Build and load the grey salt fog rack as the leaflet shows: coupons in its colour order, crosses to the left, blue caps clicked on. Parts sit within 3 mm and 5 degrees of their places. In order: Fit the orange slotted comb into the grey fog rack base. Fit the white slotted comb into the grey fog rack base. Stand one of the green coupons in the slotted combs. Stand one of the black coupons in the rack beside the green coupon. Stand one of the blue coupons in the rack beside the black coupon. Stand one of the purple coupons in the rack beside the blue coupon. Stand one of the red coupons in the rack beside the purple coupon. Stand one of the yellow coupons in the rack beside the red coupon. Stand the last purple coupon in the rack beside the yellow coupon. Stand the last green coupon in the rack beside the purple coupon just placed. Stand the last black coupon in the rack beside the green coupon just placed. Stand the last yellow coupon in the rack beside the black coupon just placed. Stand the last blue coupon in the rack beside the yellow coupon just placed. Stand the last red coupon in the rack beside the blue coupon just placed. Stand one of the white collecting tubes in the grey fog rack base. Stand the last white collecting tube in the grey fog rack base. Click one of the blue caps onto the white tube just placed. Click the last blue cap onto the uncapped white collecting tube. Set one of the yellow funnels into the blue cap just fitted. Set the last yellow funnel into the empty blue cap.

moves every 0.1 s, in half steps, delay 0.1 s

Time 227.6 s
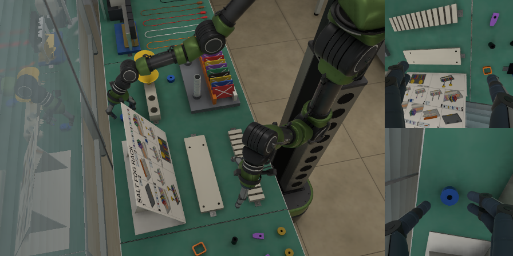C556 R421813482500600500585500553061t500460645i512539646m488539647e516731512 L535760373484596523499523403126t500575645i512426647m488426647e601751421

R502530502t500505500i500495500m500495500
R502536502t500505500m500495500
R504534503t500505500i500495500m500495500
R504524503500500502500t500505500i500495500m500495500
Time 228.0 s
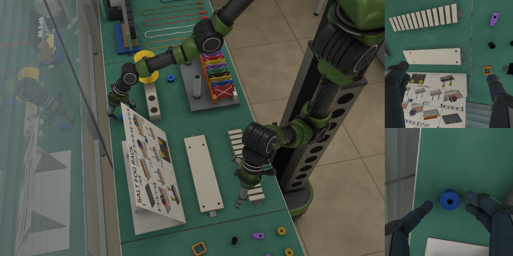C556 R421818482500600500585500553053t500465645i512535646m488535647e514730511 L535760373484596523499523403126t500575645i512426647m488426647e601751421

R504514501t500505500i500495500m500495500
R504508501t500505500i500495500m500495500
Rt500505500i500495500m500495500
Rt500505500i500495500m500495500
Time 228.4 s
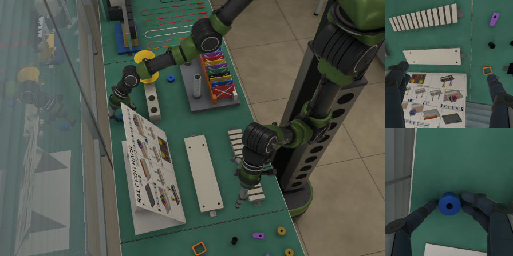C556 R421821482500600500585500553041t500471645i512529647m488529647e513729511 L535760373484596523499523403126t500575645i512426647m488426647e601751421

Rt500505500i500495500m500495500
Rt500505500i500495500m500495500
Rt500505500i500495500m500495500
R502498500t500499500i500495500m500499500
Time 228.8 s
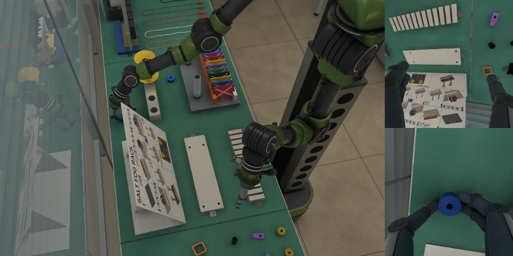C556 R421821482499600500585500553031t500476646i512524647m488524647e513728511 L535760373484596523499523403126t500575645i512426647m488426647e601751421

Rt500506498i500496499m500495499
Rt500519493i500487496m500486496
R502490500t500530486i500479492m500477491
R502476500t500531484i500476490m500475489
R508454503498498500500t500530485i500475490m500473489
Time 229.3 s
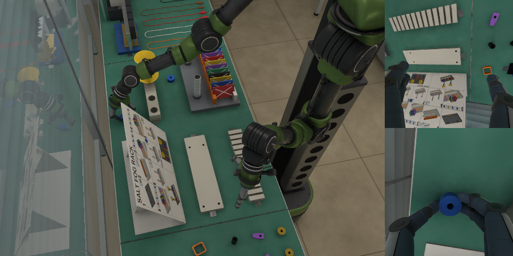C556 R421820482500600500585500553026t500479644i512522646m488523647e513728511 L535760373484596523499523403126t500575645i512426647m488426647e601751421

R519428508496496497500
R542410516495494495500t500528487
R571406525493492495500
R596410534493490495500
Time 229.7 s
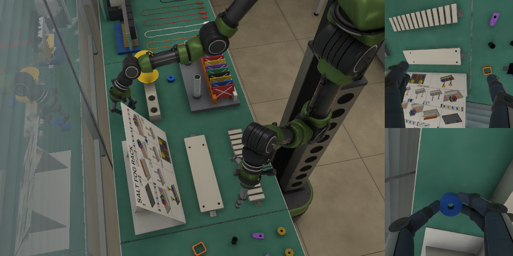C556 R425808484501600498584500555025t500480644i512521646m488523647e520735514 L535760373484596523499523403126t500575645i512426647m488426647e601751421

R613418539491488494500
R622424543491488492500
R628430544491490492500
R630436544491490492500
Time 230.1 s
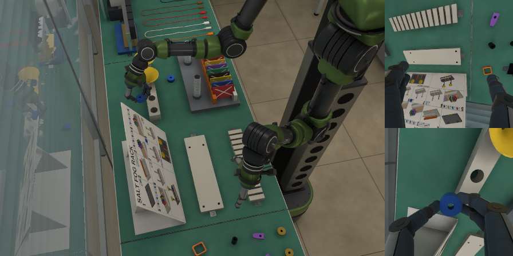C556 R444794490504600493580501560025t500480644i512521646m488523647e539745520 L535760373484596523499523403126t500575645i512426647m488426647e601751421

R632438546491490494500
R632440544493490495500
R632440544493490495500
R632442544493490495500
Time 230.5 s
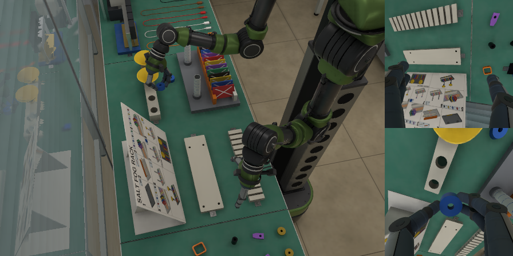C556 R467783498506599488577503564025t500480644i512521646m488523647e558750524 L535760373484596523499523403126t500575645i512426647m488426647e601751421

R632444544493490495500
R634454545495492495500i500475489m500472488
R634468545497492493500
R617492539499494492500
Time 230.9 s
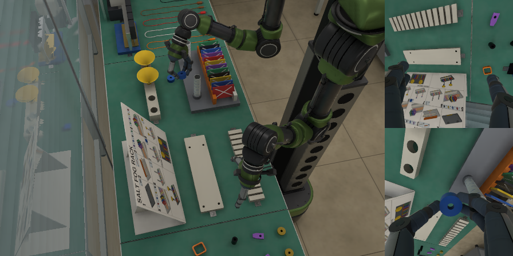C556 R490774505509598485573504568025t500480644i512521646m488523647e576751526 L535760373484596523499523403126t500575645i512426647m488426647e601751421

R584518528499496492500
R548530517499498492500
R521524508t500525489i500478491m500474489
Rt500520493i500482493m500478492
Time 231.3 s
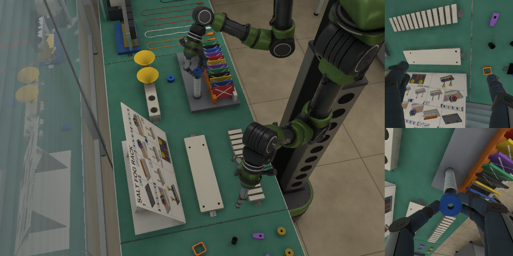C556 R503777510513598485572501570025t500480644i512521646m488523647e590749524 L535760373484596523499523403126t500575645i512426647m488426647e601751421

Rt500519493m500479492
Ri500483494
hold
R502500500502500500500
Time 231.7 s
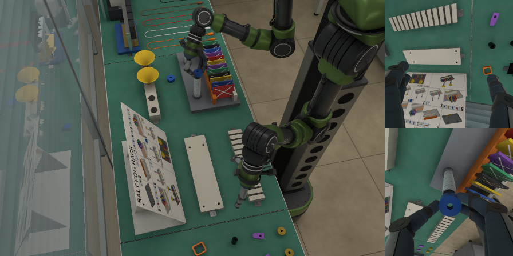C556 R504777510514598485572500570026t500479644i512521646m488523646e591749524 L535760373484596523499523403126t500575645i512426647m488426647e601751421

R498508502506500503500
R495514505509500508500
R495514505509500508500
R499510506
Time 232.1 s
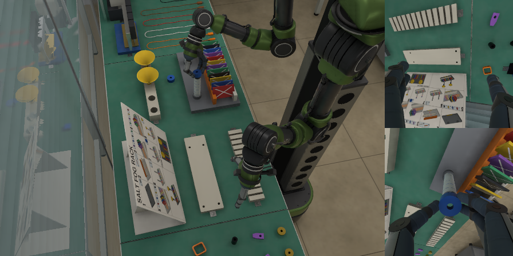C556 R503779511512599488572500570026t500479644i512521646m488523646e591749525 L535760373484596523499523403126t500575645i512426647m488426647e601751421

R502510502
R502510502
R504508499
R507504495
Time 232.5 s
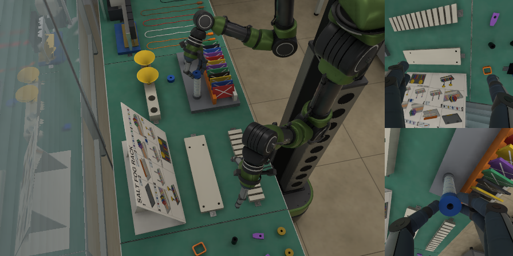C556 R503781511511599490572500570026t500479644i512521646m488523646e592748525 L535760373484596523499523403126t500575645i512426647m488426647e601751421

R509502494502500502500
R510500492503500505500
R509500494510500510500
R507502495516500515500
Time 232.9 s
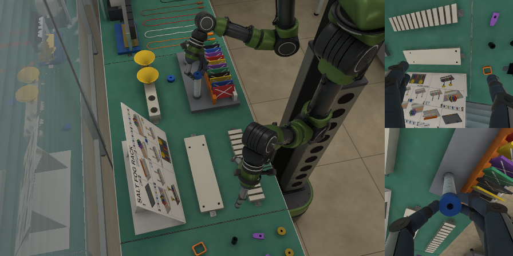C556 R504781510509599491572500570026t500479644i512521646m488523646e594748525 L535760373484596523499523403126t500575645i512426647m488426647e601751421

R507504497519500520500
R504506499519500520500
R502506500514500515500
R500504502508500510500
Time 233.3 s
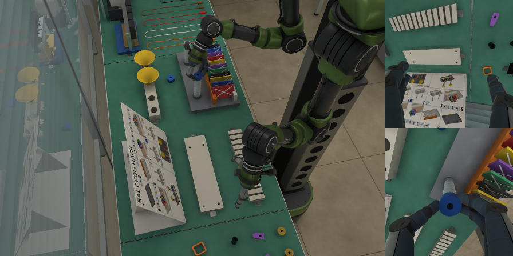C556 R504782509499600502572499570026t500479644i512521646m488523646e601746528 L535760373484596523499523403126t500575645i512426647m488426647e601751421

R497502504
hold
hold
R502500500
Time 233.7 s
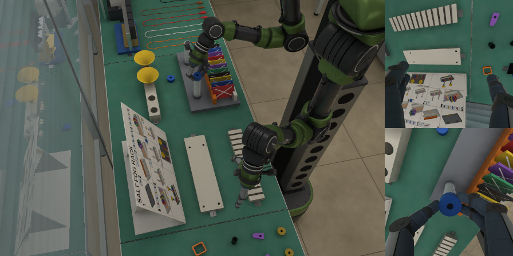C556 R504783510496600505572500570026t500479644i512521646m488523646e602745529 L535760373484596523499523403126t500575645i512426647m488426647e601751421

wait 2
R502504500
R502508500
R502512500
R502514500t500523491i500481493m500477491
R502516500t500526489i500479492m500475490
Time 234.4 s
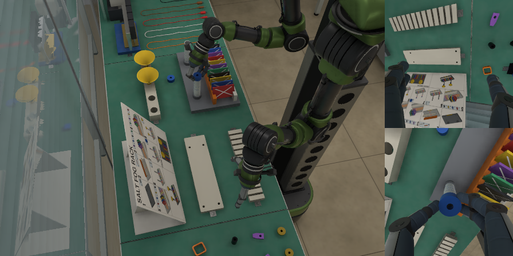C556 R504783510495600505572500570026t500479644i512521646m488523646e603745530 L535760373484596523499523403126t500575645i512426647m488426647e601750421

R502518502t500529487i500477491m500473489
hold
Ri500477491
R504510501t500530485m500475490
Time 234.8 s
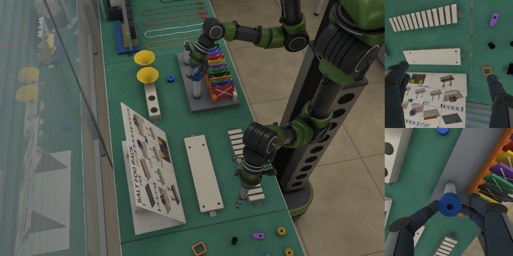C556 R503784510495600505572500570025t500479644i512520645m488522646e603745530 L536760373483596523499523403126t500575645i512426647m488426647e601750421

R504502501
R502496500
R502490500500500500500
hold
R502490500t500525489i500481493m500478492
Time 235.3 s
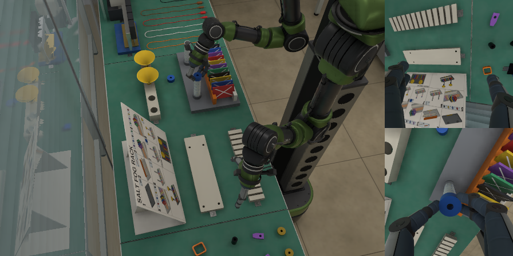C556 R504783510496600505572500570025t500479644i512520645m488523646e602745530 L535760373484596523499523403126t500575645i512426647m488426647e601751421

Rt500521491i500485495m500481494
hold
Ri500484495
hold
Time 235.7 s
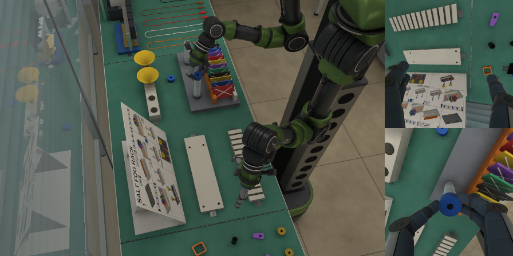C556 R504782510495600505572500570026t500479644i512521646m488523647e602745530 L535760373484596523499523403126t500575645i512426647m488426647e601751421

R500504502t500511496i500492497m500490497
R502508500t500499500i500499500m500499500
R502510500t500499500i500501500m500501500
Rt500498500i500502500m500503500
Rt500497500i500504500m500504500
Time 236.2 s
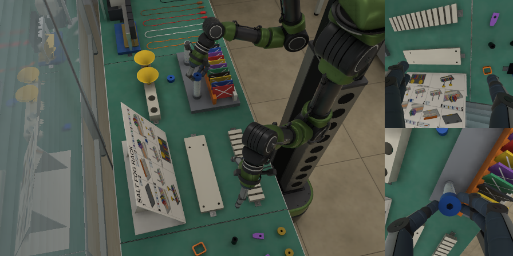C556 R504783510495600505572500570030t500476645i512522646m488524647e603745530 L535760373484596523499523403126t500575645i512426647m488426647e601751421

Rt500492500i500509500m500508500
Rt500484501i500517501m500513500
Rt500487501i500514501
Ri500508500
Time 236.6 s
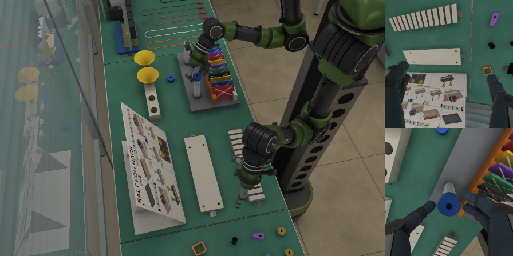C556 R504784510495600505572500570052t500465645i512534647m488534647e603745530 L535760373484596523499523403126t500575645i512426647m488426647e601751421

R502498500
R502494500
R502478500
R497460504502498500500
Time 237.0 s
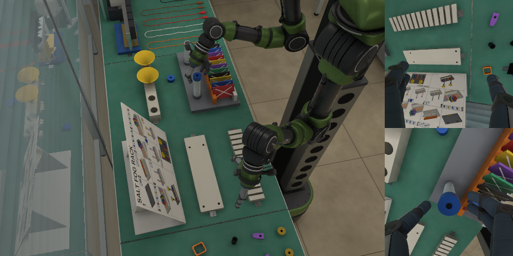C556 R504783510495600505572500570061t500460646i512539647m488539647e603745530 L535760373484596523499523403126t500575645i512426647m488426647e601751421

R483448517507492495500
R465450536512486492500
R441486556512480488500
R424532574508476487500
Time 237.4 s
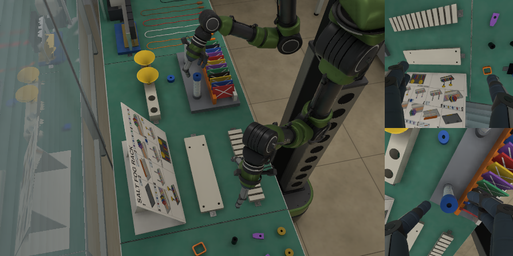C556 R500775513497600509568495573061t500460646i512539647m488539647e596747528 L535760373484596523499523403126t500575645i512426647m488426647e601751421

R416568582502474488500
R416584584498472489500
R420592581495472493500
R425598576495472495500
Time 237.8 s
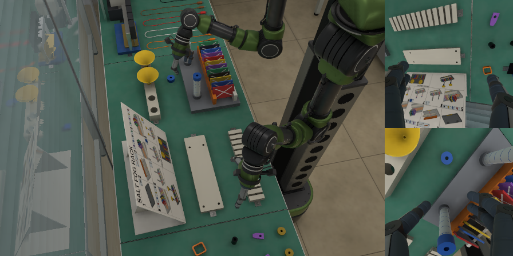C556 R486787527504599510555490583061t500460646i512539647m488539647e579750525 L535760373484596523499523403126t500575645i512426647m488426647e601751421

R435606567492476499500
R445608559489482502500
R462596544487496506500
R479576527488508510500
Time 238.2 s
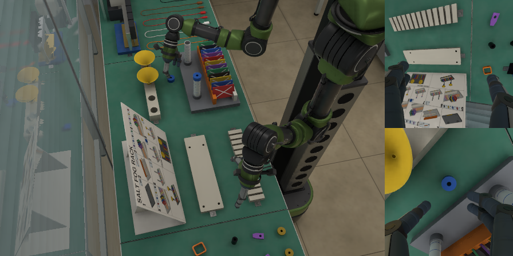C556 R474805538504600505543494590061t500460646i512539647m488539647e564750528 L535760373484596523499523403126t500575645i512426647m488426647e601751421

R492546513490510508500
R499520504
hold
hold
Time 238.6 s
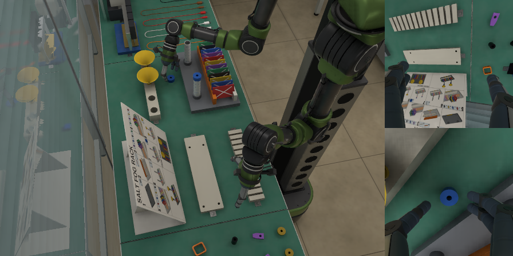C556 R472813541500600500547500588061t500460646i512539647m488539647e562750529 L535760373484596523499523403126t500575645i512426647m488426647e601751421

hold
R500514498t500504500i500496500m500496500
R503528496502500500500t500505500i500495500m500495500
R503538496t500505500i500495500m500495500
R502534498t500505500i500495500m500495500
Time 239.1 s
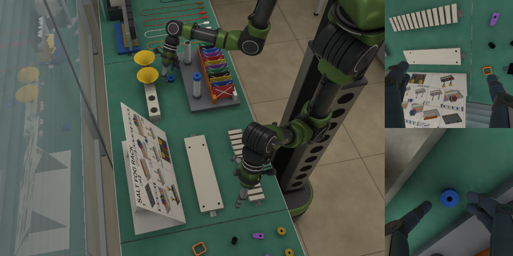C556 R472815540500600500547500588056t500463646i512536647m488536647e562750529 L535760373484596523499523403126t500575645i512426647m488426647e601751421

R502524500t500505500i500495500m500495500
R502514500t500505500i500495500m500495500
R500508500t500505500i500495500m500495500
Rt500506500i500495500m500495500
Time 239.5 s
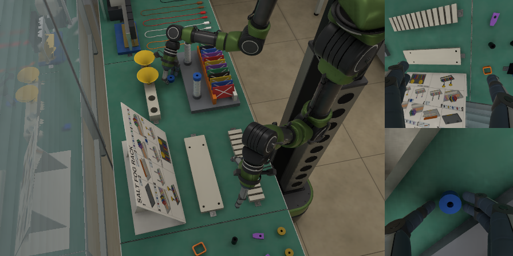C556 R472820540500600500547500588044t500469646i512530647m488531647e561750529 L535760373484596523499523403126t500575645i512426647m488426647e601751421

R502502500t500506500i500495500m500494500
Rt500506500i500495500m500494500
Rt500506500i500495500m500494500
Rt500501500i500495500m500499500
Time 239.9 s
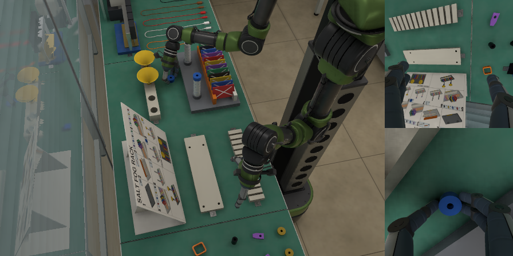C556 R472821540500600500547500588031t500476646i512525647m488524647e561750529 L535760373484596523499523403126t500575645i512426647m488426647e601751421

Rt500507497i500495498m500494498
Rt500520492i500486495m500485495
R502488500t500529486i500479492m500477491
R502468500t500523490i500483494m500482493
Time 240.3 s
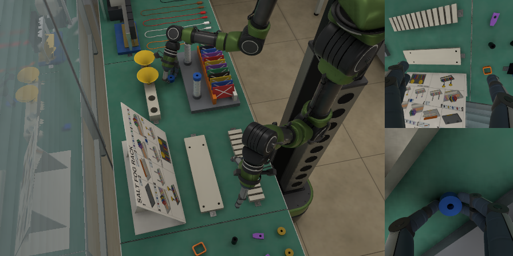C556 R472821540500600501547500588027t500478645i512523646m488523647e561750529 L535760373484596523499523403126t500575645i512426647m488426647e601751421

R502438500500502502500t500521491m500480493
R504406503497502506500t500520492
R505380505498512502500
R508364510500526490500t500523491i500480493m500477492
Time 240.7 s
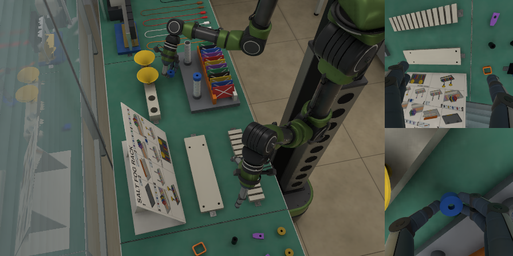C556 R472809541498600500548501588026t500480644i512523646m488523647e563750529 L535760373484596523499523403126t500575645i512426647m488426647e601751421

R515356519497544483500t500526488i500478491m500475490
R525358533490558486500t500528486i500475490m500473489
R542370550483566491500
R559388568481570492500
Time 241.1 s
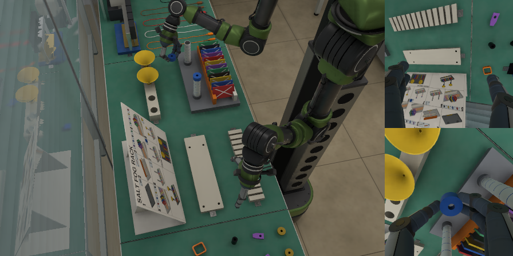C556 R475785544505600496569500572026t500480644i512522646m488523647e563750529 L535760373484596523499523403126t500575645i512426647m488426647e601751421

R574418583483570493500t500528487
R583454592485568491500
R574492583490556490500
R552528558492540490500
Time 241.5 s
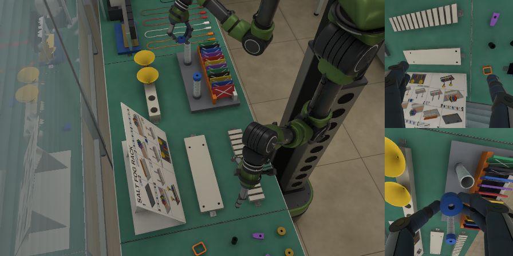C556 R487772558504599484592502538025t500480644i512522646m488523647e566750529 L535760373484596523499523403126t500575645i512426647m488426647e601751421

R529538532495522493500
R512530514
R505512505500504498500t500523491i500480493m500476491
Rt500519493i500483494m500479492
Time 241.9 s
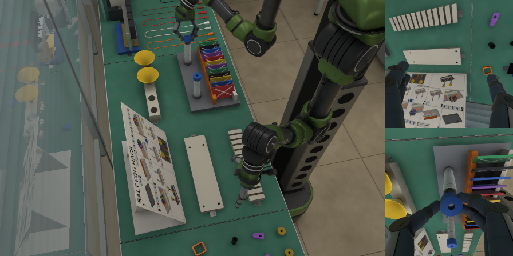C556 R492777564505598480597500525025t500480644i512522646m488523647e569751528 L535760373484596523499523403126t500575645i512426647m488426647e601751421

hold
hold
R499508504501500496500
R496518509501498492500
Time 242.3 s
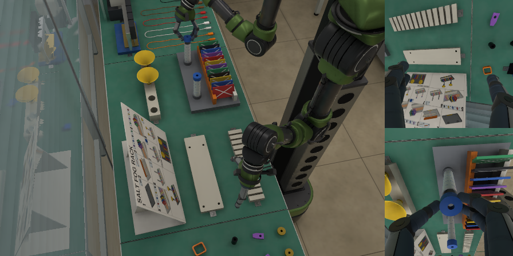C556 R492777564506598480597499525026t500479644i512522646m488523646e569751528 L535760373484596523499523403126t500575645i512426647m488426647e601751421

R496518509501498492500
R499512506503500494500
R501508504
R502508500
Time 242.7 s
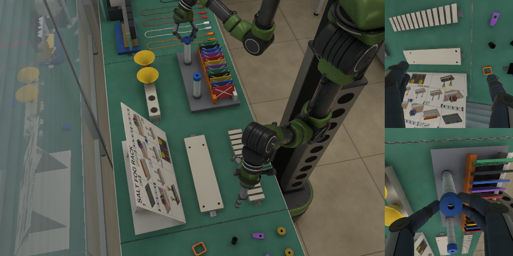C556 R491780565510598481597495525026t500479644i512522646m488523646e568750529 L535760373484596523499523403126t500575645i512426647m488426647e601751421

R505508497500500500500
R503504492
R504502491502500500500
R504500489504500501500
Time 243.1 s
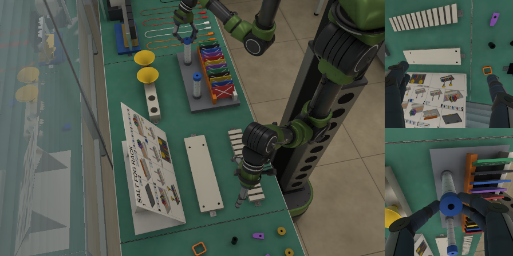C556 R492782565510598481597495525026t500479644i512522646m488523646e568751529 L535760373484596523499523403126t500575645i512426647m488426647e601751421

R506502491511500504500
R506502491519500506500
R505502493525500507500
R503504496527500507500
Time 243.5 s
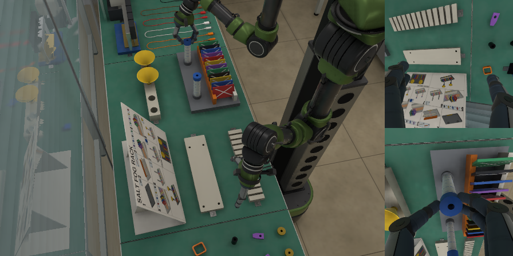C556 R492782563508599489597495524026t500479644i512522646m488523646e571751526 L535760373484596523499523403126t500575645i512426647m488426647e601751421

R502504500521500506500
R501506504513500504500
hold
hold
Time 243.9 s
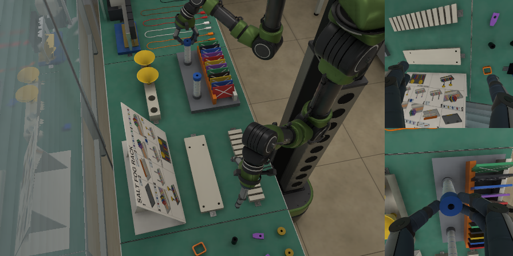C556 R492783564505600501597495524026t500479644i512522646m488523646e576750523 L535760373484596523499523403126t500575645i512426647m488426647e601751421

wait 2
R502504500
R502508500
R502512500
R502514500t500522491i500481493m500477491
